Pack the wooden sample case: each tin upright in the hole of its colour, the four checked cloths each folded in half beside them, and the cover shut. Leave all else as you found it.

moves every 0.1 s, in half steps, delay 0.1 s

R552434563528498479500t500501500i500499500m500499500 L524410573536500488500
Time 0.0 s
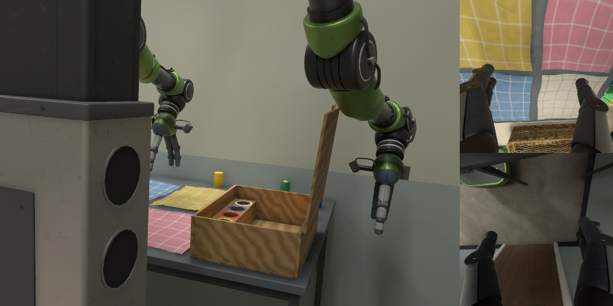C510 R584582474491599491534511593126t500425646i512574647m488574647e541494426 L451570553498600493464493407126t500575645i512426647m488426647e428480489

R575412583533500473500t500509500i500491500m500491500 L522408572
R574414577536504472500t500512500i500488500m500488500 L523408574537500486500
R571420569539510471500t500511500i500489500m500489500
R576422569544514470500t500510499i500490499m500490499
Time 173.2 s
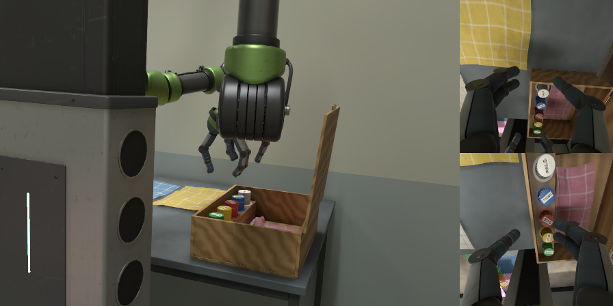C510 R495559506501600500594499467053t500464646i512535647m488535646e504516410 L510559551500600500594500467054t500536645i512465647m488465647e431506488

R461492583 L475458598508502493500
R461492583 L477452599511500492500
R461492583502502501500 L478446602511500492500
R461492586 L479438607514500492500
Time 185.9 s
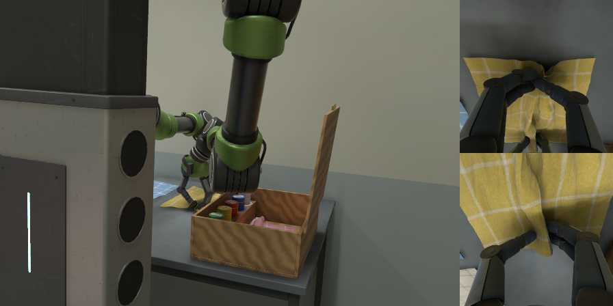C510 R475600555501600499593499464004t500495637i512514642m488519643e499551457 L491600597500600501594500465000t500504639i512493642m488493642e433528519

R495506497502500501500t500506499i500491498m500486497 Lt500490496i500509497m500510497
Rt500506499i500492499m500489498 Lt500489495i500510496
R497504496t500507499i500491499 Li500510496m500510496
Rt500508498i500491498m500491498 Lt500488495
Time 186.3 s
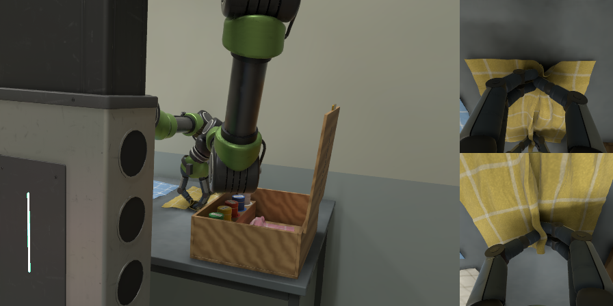C510 R475600555501600500593499464000t500498638i512510643m488511642e499551457 L491600597500600501594500465000t500504639i512494643m488494643e433528519

Rt500509497i500490497m500490497
Rt500510496i500489496m500488496 Li500511496m500511496
Ri500488496 Lt500488494
Rt500511495
Ri500487495m500487495 Lt500487493i500512495m500512495
hold
Rt500511494m500486495
R497498496e503468545 L531384560e525410557
R497482496e503452545 L531368560e525394557
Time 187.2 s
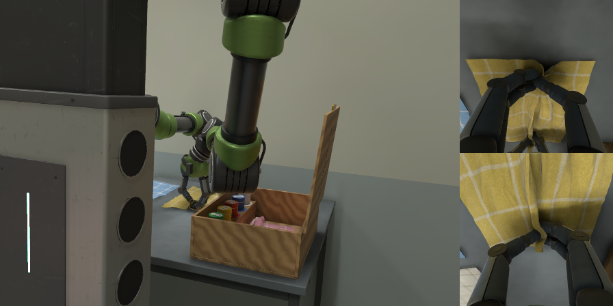C510 R475600555501600500593499464000t500499640i512510644m488510644e499551457 L491600597500600501594500465000t500504640i512495644m488494643e433528519

R497462496i500486494e503436545 L531344560e525378557
R497444496t500512493m500486494e502424547 L532324561e525368557
R496438495t500513493e502420549 L534314562t500488494i500511494m500510495e525364557
R498446495e502420549 L536318563i500511495e526362560
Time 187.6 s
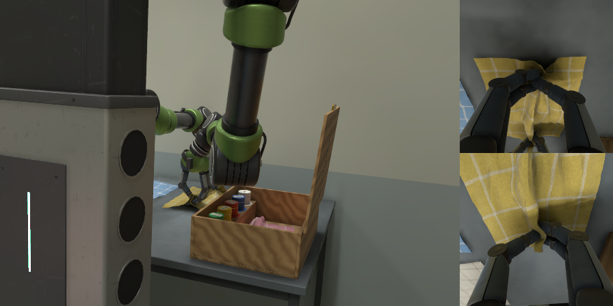C510 R474594555500600499593499464000t500498640i512510644m488510644e499543456 L490594596499600500594501465000t500501639i512496643m488497643e433521519

R497462496e501428551 L537332566536502481500e528368561
Ri500486494 Lt500488494m500511495
L537368566i500512494
hold
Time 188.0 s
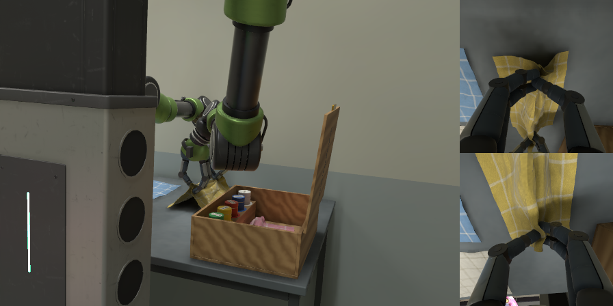C510 R474587555500600500593499464000t500498640i512510644m488510645e499538456 L490588597500600500593500464000t500501640i512496644m488496643e433515519

R499500497 Lt500487493m500512494
hold
Li500513494
hold
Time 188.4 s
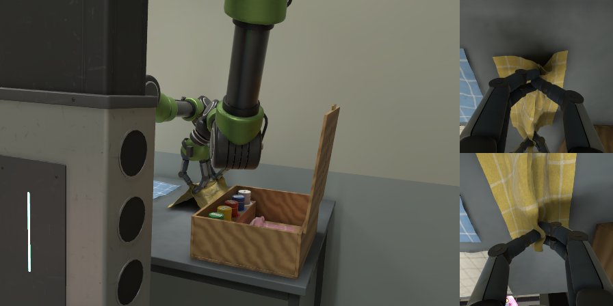C510 R474587555500600499593499464000t500498640i512510645m488510645e499538456 L490588596500600500593500464000t500500640i512496644m488497643e433515519

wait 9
L537372566
hold
hold
hold
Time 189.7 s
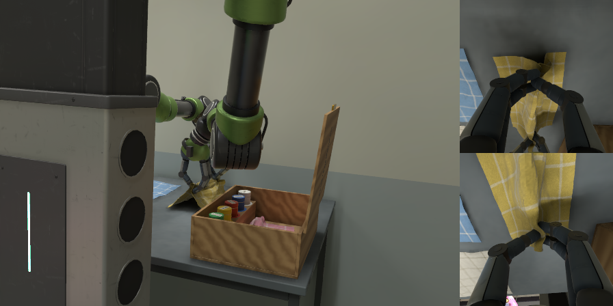C510 R474587555500600499593499464000t500498640i512510645m488510645e499538456 L490588596500600500593500464000t500500640i512497644m488497643e433515519

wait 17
R497496496 L537368566
R497486496e503460552 L537356566536500481500e526402560
R497470496e503442552 L537340566e526386560
R497452498e503428552 L537322566e527372558
R498434499e503422552 L537304569538500480500e527368558
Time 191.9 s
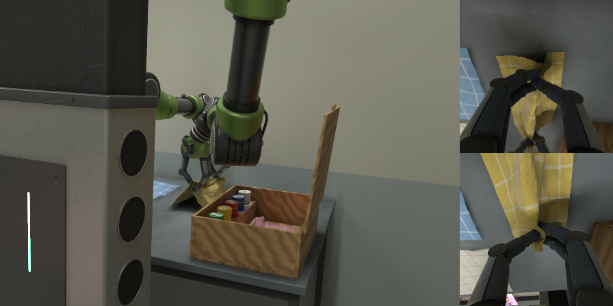C510 R474584554500600499593499464000t500498640i512510645m488510645e499534456 L490584596500600500593500464000t500500640i512497644m488497643e433512519

R498430499e502420554 L539300570e526364560
R497434501e502420554 L539304570e528362561
R497440501503500499500e502420554 L537314566e528362561
R497444501e503420552 L535318565e528362561
